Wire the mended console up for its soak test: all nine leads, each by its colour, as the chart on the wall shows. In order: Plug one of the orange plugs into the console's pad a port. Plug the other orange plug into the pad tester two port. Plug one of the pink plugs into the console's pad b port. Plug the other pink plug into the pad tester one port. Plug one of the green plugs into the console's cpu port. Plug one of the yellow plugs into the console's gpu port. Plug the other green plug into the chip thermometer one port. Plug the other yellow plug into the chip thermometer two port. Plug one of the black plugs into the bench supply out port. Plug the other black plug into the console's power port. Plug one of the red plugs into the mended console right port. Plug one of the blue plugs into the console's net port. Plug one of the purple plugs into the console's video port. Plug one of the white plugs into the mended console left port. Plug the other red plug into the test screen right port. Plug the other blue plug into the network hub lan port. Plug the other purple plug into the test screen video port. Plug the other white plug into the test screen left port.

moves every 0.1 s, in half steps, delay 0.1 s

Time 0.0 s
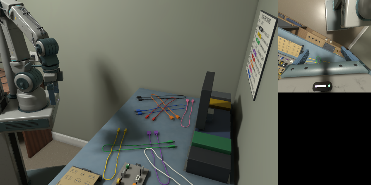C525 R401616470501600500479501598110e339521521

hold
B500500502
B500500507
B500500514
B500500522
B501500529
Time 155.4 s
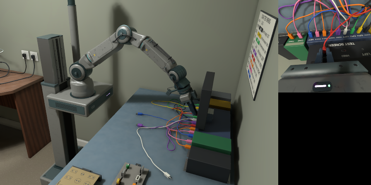C525 R571644492546587482535501594011e479557549

R496500501
hold
R496500501
R496500501
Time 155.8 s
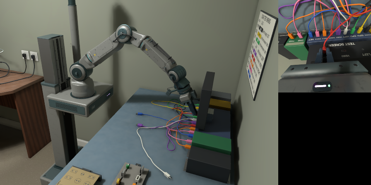C525 R571644492547586481535502594011e479556549

hold
R496500501501500502510
R496500501501500502507
hold
hold
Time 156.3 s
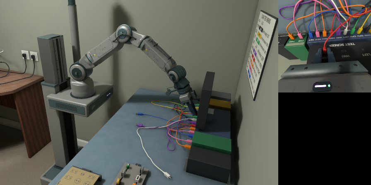C525 R570644492546587482535501594018e479556549

R498496501
R486476505
R473452512500502500500
R454444522500518500500
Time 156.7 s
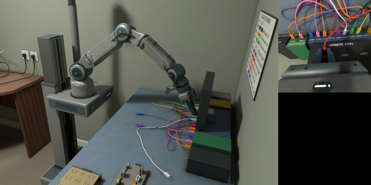C525 R568641492546587482535501594018e478555550

R442454529500538500500
R443482534500556502500e491476601
R448508531501566502503e511502609
R452522530500568502500e523522610
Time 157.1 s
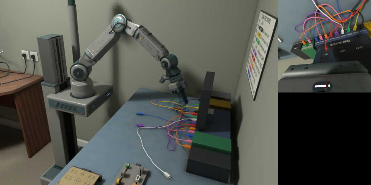C525 R557634499539587469561500579018e472546564

R452524528500570500500e526534609
R452522530500570500500e527546605
R451522532498570500500
R450522531498570501500
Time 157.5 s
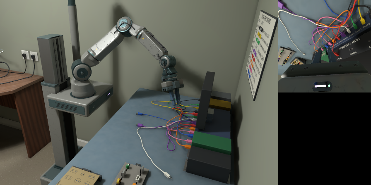C525 R547638505521587455592499540021e477552586

R449522533498570500500
R451522534500570500500
R451522536500568502503
R451522536498568501500
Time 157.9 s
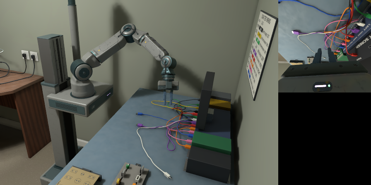C525 R535643513494587451599498484023e482567605

R451522536498570500500
R450520538498570500500e516554526
R450520538500568502500e516550520
R451522542500568502500
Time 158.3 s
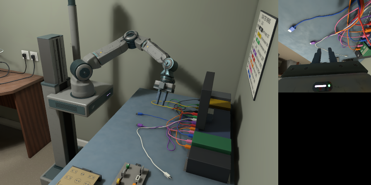C525 R524647522471586459579496438024e485578611

R454520540498568501500
R454520540498568501500
R455520543498568500503
R455522543498568500500
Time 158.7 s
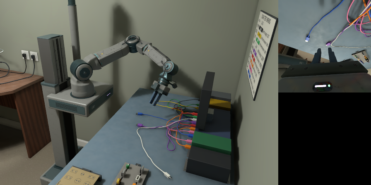C525 R515652531455586476539495408026e487584612

R455526545500566502500
R452540546500558502500e506528508
R453554544500548502500
R460556538500530500500
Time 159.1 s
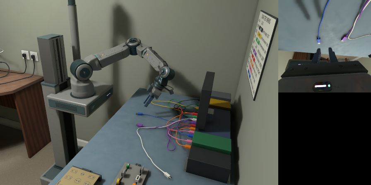C525 R505660541449586496497494400027e488589614

R470548524500514500500
R485528513
R495512505
hold
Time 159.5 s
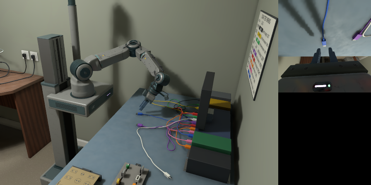C525 R501667544449586500491494401027e488591616

hold
R503520497506500499500
R503540497511500496500
R501546496509498498500
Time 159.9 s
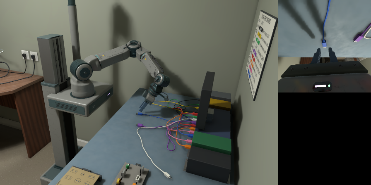C525 R501671544450586503491498400027e489592614

R500538498
R500522500
R500508500500500498473
hold
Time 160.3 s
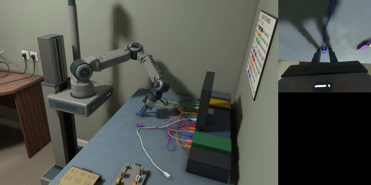C525 R501677543450587504492500400021e491595613

hold
hold
R500494498
R503472497e498494501
R508444492500494500500
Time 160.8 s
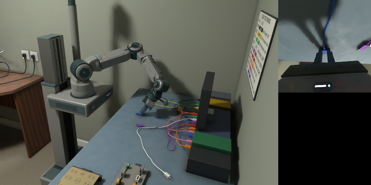C525 R501676543451587504492500400015e490594613

R513416472500478500500
R517406446500460500500
R517426426500446500500
R520458414500436500500
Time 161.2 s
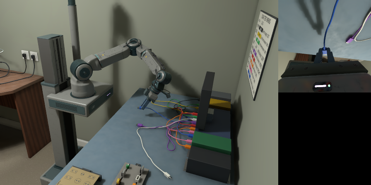C525 R504661537451587496507500400015e488586612

R523484411500432500500e505488481
R523496411500430500500
R525504411500430498500
R526506414500432498500
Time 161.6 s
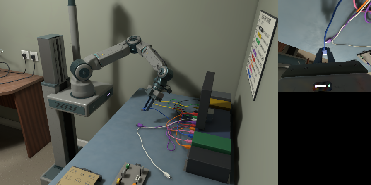C525 R509655517459587471558501419015e489580605

R526504414499432498500
R526504414499430498500
R528504416499430498500
R530504417500430498500
